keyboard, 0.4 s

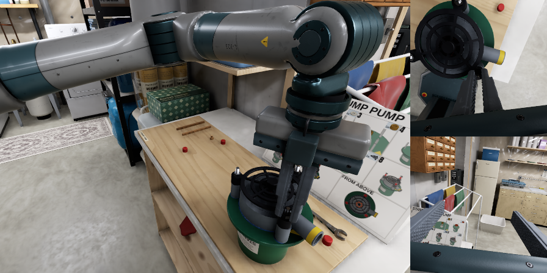R 236 -45 37, 74 7 66, 66 3 -75, 128. L 134 286 249, 0 100 0, 84 0 -54, 12. Base. Camera 491, -1 50 87, 100 1 0

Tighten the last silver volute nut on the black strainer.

L> d1 e48 x12
